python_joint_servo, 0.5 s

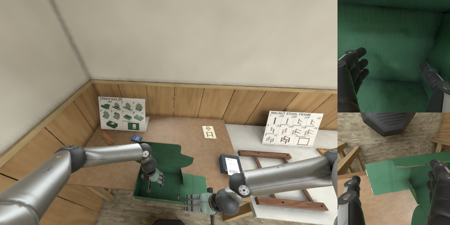R joints 65 53 -124 131 -33 -45 58, 260 -160 909, 11 21 -97, 7 97 22, 126, tips 0 -76 145, 23 74 147, 0 74 147, -23 74 147. L joints 54 25 -98 88 -64 -32 52, 400 102 823, 0 0 -100, 10 99 0, 99, tips 0 59 145, 23 -59 147, 0 -57 147, -23 -58 147. Torso joints 929. Base. Head 0 43. Camera 138 0 1661, 73 0 -68, 0 -100 0
right.servo_j([1.137, 0.919, -2.172, 2.283, -0.573, -0.786, 1.006])
right.gripper.move(0.126)
right.move_thumb(0.000, -0.076, 0.145)
right.move_index(0.023, 0.074, 0.147)
right.move_middle(0.000, 0.074, 0.147)
right.move_ring(-0.023, 0.074, 0.147)
left.servo_j([0.940, 0.443, -1.714, 1.544, -1.111, -0.551, 0.909])
left.gripper.move(0.099)
left.move_thumb(0.000, 0.059, 0.145)
left.move_index(0.023, -0.059, 0.147)
left.move_middle(0.000, -0.057, 0.147)
left.move_ring(-0.023, -0.058, 0.147)
torso.move(0.929)
base.move(0.000, 0.000, 0.000)
head.move(0.002, 0.749)

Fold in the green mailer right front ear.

right.servo_j([0.935, 0.821, -2.162, 2.186, -0.665, -1.000, 1.098])
right.move_thumb(0.000, -0.075, 0.145)
right.move_middle(0.000, 0.073, 0.147)
right.move_ring(-0.023, 0.073, 0.147)
left.servo_j([0.909, 0.426, -1.734, 1.473, -1.037, -0.548, 0.840])
left.gripper.move(0.100)
left.move_thumb(0.000, 0.060, 0.145)
left.move_middle(0.000, -0.058, 0.147)
